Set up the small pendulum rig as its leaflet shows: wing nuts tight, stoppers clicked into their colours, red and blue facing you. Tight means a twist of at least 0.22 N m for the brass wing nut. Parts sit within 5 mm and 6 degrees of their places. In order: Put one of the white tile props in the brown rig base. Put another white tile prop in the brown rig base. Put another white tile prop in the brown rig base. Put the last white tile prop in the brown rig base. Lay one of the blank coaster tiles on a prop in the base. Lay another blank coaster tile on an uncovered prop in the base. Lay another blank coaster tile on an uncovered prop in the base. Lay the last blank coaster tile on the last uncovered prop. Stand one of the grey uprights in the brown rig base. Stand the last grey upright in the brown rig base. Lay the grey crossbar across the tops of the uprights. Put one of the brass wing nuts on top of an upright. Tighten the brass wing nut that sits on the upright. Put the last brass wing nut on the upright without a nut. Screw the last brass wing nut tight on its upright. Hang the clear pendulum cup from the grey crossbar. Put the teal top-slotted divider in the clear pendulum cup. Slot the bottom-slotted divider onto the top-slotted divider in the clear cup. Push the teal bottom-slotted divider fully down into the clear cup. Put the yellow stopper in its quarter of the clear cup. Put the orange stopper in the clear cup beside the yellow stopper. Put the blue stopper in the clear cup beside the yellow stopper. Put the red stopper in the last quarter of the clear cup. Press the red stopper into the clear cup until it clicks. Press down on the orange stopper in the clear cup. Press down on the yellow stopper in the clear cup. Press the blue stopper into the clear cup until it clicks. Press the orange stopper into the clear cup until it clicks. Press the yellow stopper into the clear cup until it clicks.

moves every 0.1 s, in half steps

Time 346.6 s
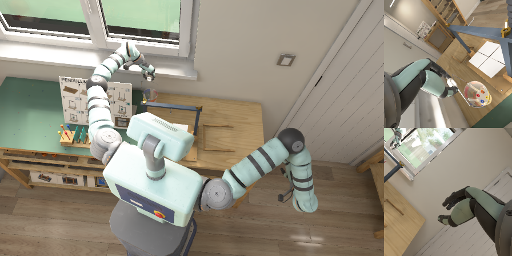C558 R617774378493577564492436576022t512522604i520556605m505557605e595700365 L457786509500600501402500517011t513477604i513444605m505462553e408736447

L457444472498532500500
L457448468498532500500
L456450464498534500500
L458454460498536500500
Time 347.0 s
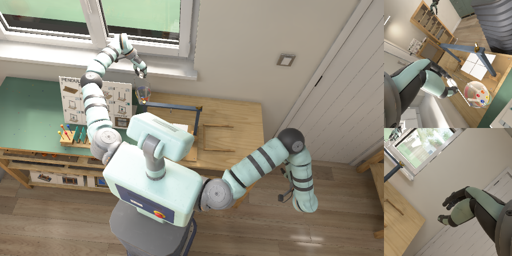C558 R617774378493576564492436576022t512522604i520556605m505557605e595700365 L447774502500600500409500541011t513477604i513444605m505462553e404729446

L459456455500538500500
L461462451500538502500
L464466449498538502500t501489498i501511497m500500499
L470472448498540500500
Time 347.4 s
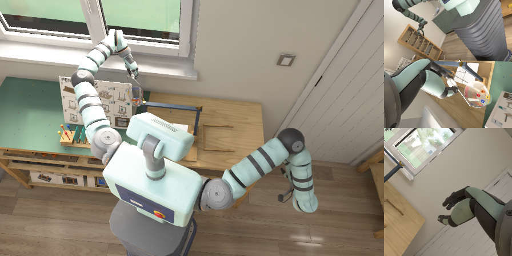C558 R617774378493576564492436576022t512522604i520556605m505557605e595700365 L439766493500600501424499565011t513477604i513444605m505462553e398723442

L474478445498540500500
L480482444498538500500
L484486444498538500500
L488490443498540500500
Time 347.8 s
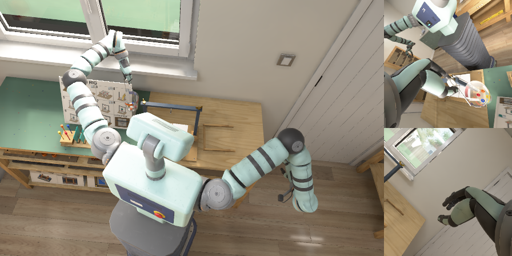C558 R617774378493577564492436576022t512522604i520556605m505557605e595700366 L434763481500600501446499584011t513477605i512444605m505462552e392718438

L493496440498540500500
L498500442498538502500
L502500443498538502500
L508504442498538500500
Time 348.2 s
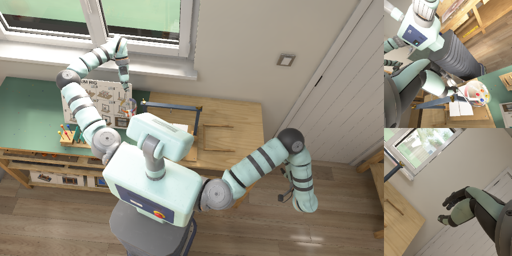C558 R617774378493577564492436576022t512522604i520556605m505557605e595700366 L433763469499600501473499596011t513477605i512444605m505462552e388716434

L512508444500538500500
L516510445500538500500
L518512447498538500500
L523516448498538500500
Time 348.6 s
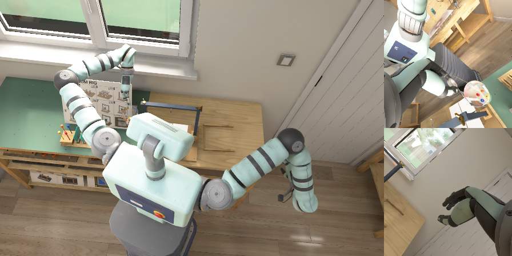C558 R617774378493577564492436576022t512522604i520556605m505557605e595700366 L437766457499600501501499600011t513477605i512444605m505462552e387715433

L527518452498538500500
L530518453498538498500
L532518457500538498500
L536520458500538500500
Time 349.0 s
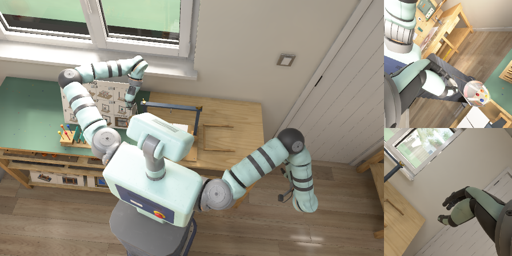C558 R617774378493577564492436576022t512522604i520556605m505557605e595700366 L444770447500600501531499595011t513477605i512444605m505462552e391716436

L539522462500538500500
L541522466500538500500
L542522470498538500500
L543522474498536498500
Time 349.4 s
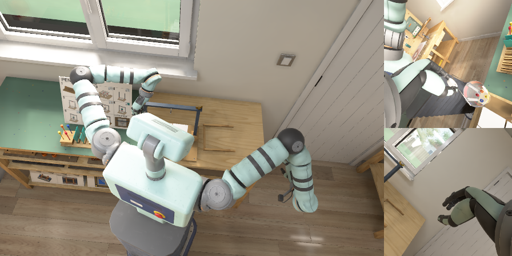C558 R617774378493577564492436576022t512522604i520556605m505557605e595700366 L453776440499600500557500582011t513477605i512444605m505462552e401718442

L543524477500536498500
L545524479500538500500
L546522485500538500500
L547520491500536498500
